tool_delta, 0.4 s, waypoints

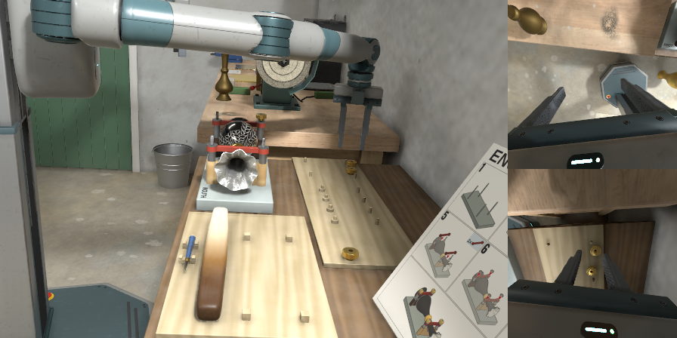R 296 360 1298, -1 100 0, 98 1 -18, 49. L -240 159 1629, 0 100 0, 27 0 -96, 128. Base. Camera 1237, 2 33 94, 100 -5 0

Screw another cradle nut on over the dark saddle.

R502507504499500492500 L500500500500500500500 B500500500
